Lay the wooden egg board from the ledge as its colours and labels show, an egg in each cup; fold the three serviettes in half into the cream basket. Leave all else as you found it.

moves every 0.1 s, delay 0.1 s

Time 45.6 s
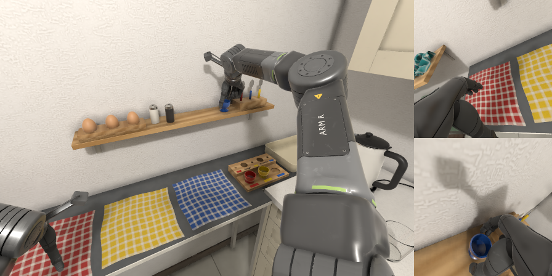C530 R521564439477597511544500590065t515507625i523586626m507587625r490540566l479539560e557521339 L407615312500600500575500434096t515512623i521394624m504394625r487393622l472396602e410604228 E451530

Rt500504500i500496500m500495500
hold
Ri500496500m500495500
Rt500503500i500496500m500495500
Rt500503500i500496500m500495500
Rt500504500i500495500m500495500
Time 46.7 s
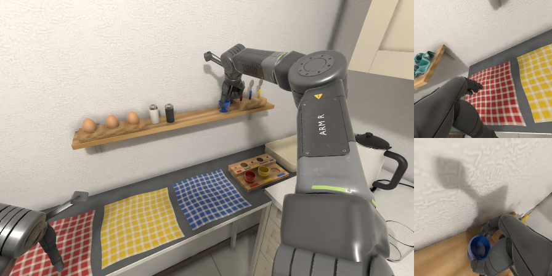C530 R521564439477597511544500590046t515513624i524574626m507573626r490540566l479539560e557521339 L407615312500600500575500434096t515512623i521394624m504394625r487393622l472396602e410604228 E451530

Rt501515498i500497499m500497498r500500497l501500497
Rt501513499r500500497
Ri499493499m499493498r500500497l501501497
Rr500500497
Rr500500497l500500498
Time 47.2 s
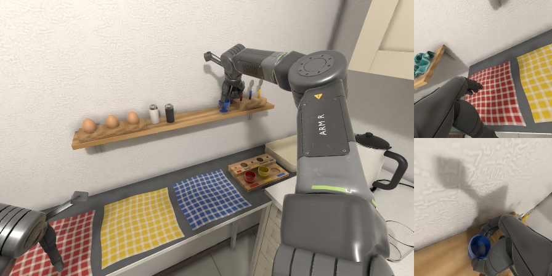C530 R521564439477597511544500590044t515516624i524575625m506574625r490540561l479540555e557521339 L407615312500600500575500434096t515512623i521394624m504394625r487393622l472396602e410604228 E451530

Rt501512498m500494499r500500497l500500498
R500497498
R500491497m500495499r500501497l500501498
R502485494
R508485486
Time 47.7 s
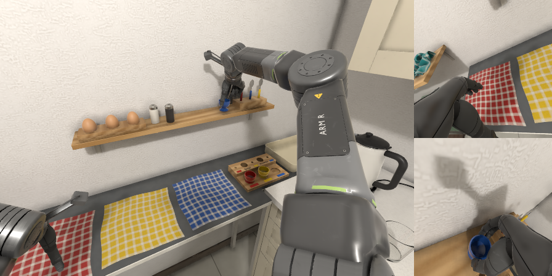C530 R521561438477597511544500590044t515516624i524575625m506574625r490541557l478540552e557520338 L407615312500600500575500434096t515512623i521394624m504394625r487393622l472396602e410604227 E451530

R516490476r500501499l500501499
R525497466
R530503460
R532509460r499501499
R532513465e545521479
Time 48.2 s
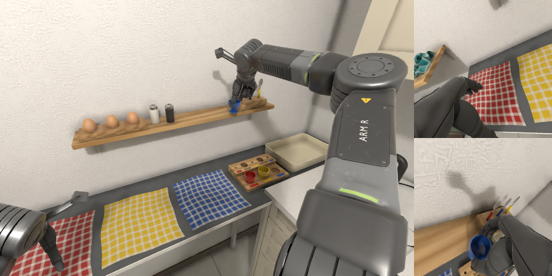C530 R533561423476596512544500590044t515516624i524575625m506574625r490542556l478541551e579523329 L407615312500600500575500434096t515512623i521394624m504394625r487393622l472396602e410604228 E451530

R534520473e537516478
R537527481e531512478
R539534490e524510481
R539537498e517507485
R539538503
